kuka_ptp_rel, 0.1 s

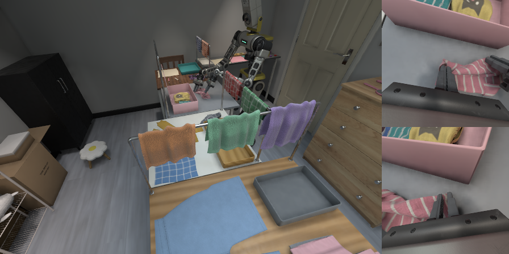R joints 24 7 -25 71 28 -51 -15, 567 -75 797, 53 38 -76, 53 -84 -5, 11. L joints 18 8 -36 98 -2 -82 37, 491 84 855, 53 0 -85, 0 -100 0, 1. Torso joints 485. Base. Camera 885 1452 1583, -12 -76 -64, -98 21 -6

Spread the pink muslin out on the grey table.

R: PTP_REL {A1 -0.08, A2 0.10, A3 0.08, A4 0.21, A5 0.25, A6 -0.31, A7 0.05}
R: GRIP(8.0)
L: GRIP(0.0)
